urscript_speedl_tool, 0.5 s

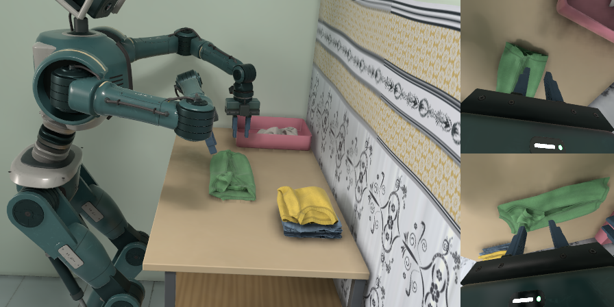R -22 521 1381, 36 93 9, -4 -8 100, 46. L 69 550 1588, 1 100 1, 99 -1 16, 30. Base. Camera 646, 2 37 93, 100 -6 0

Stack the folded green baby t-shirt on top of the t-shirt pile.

speedl(in_tool([0.004, 0.096, 0.030, 0.05, -0.06, -0.04]), a=5) # right
rq_move(156) # right
speedl(in_tool([0.004, 0.008, 0.010, -0.04, -0.05, 0.66]), a=5) # left
rq_move(186) # left
set_base([0.000, 0.000, 0.000])
